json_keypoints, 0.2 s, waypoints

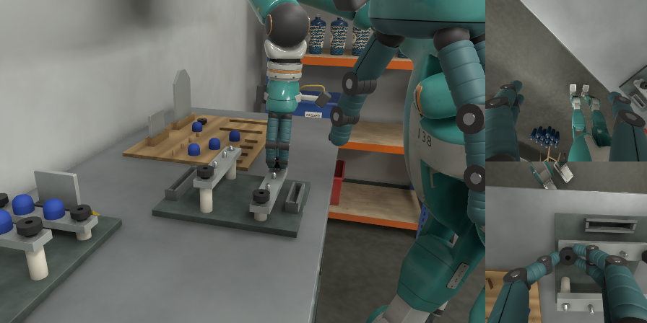R 376 -170 916, 2 0 -100, 57 82 1, 18, tips 0 -17 144, 12 17 145, -12 18 146. L 507 232 1076, 0 0 -100, 0 -100 0, 126, tips 0 75 145, 12 -74 147, -12 -74 147. Base. Camera 736 434 1180, -40 -84 -36, -91 42 2
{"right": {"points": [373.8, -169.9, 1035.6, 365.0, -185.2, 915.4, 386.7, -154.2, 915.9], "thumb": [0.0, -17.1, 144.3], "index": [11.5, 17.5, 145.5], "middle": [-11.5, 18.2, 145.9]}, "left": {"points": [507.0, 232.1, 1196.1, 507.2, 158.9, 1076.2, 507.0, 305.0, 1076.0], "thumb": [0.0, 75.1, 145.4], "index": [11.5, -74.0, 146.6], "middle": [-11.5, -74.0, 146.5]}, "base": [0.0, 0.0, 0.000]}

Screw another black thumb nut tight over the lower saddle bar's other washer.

{"right": {"points": [373.9, -168.7, 1034.6, 366.2, -174.2, 914.4, 387.2, -164.2, 914.9], "thumb": [0.0, 0.2, 137.1], "index": [11.5, 5.0, 140.8], "middle": [-11.5, 3.6, 141.0]}, "left": {"points": [507.6, 231.9, 1195.9, 507.7, 158.7, 1076.0, 507.5, 304.8, 1075.9]}, "base": [0.1, -0.1, 0.000]}
